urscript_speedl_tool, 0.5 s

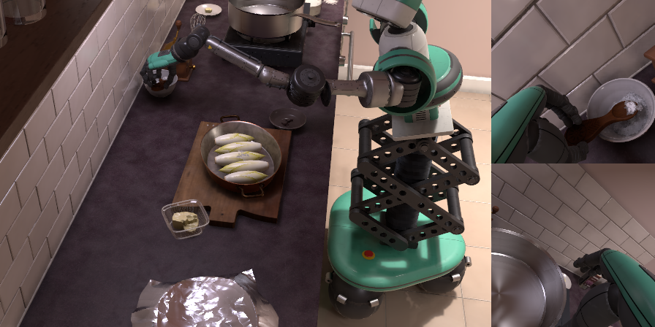R 182 890 2198, -34 94 11, -89 -35 29, 96, tips 15 -12 123, 21 106 124, 4 106 125, -13 107 122, -28 104 102. L -232 1094 1773, -14 99 4, 97 14 -21, 27, tips 16 -24 124, 23 -63 124, 6 -69 125, -10 -43 57, -22 -42 51. Camera 1176, 2 62 79, 100 -3 0

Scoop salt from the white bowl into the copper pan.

speedl(in_tool([0.000, 0.000, 0.000, 0.00, 0.00, 0.00]), a=5) # right
rq_move(0) # right
set_thumb([0.000, 0.000, 0.000]) # right
set_index([0.000, 0.000, 0.000]) # right
set_middle([0.000, 0.000, 0.000]) # right
set_ring([0.000, 0.000, 0.000]) # right
set_little([0.000, 0.000, 0.000]) # right
speedl(in_tool([-0.005, 0.003, -0.014, 0.03, 0.18, -0.03]), a=5) # left
rq_move(225) # left
set_thumb([0.000, 0.000, 0.000]) # left
set_index([0.000, 0.000, 0.000]) # left
set_middle([0.000, 0.000, 0.000]) # left
set_ring([0.000, 0.000, 0.000]) # left
set_little([0.000, 0.000, 0.000]) # left
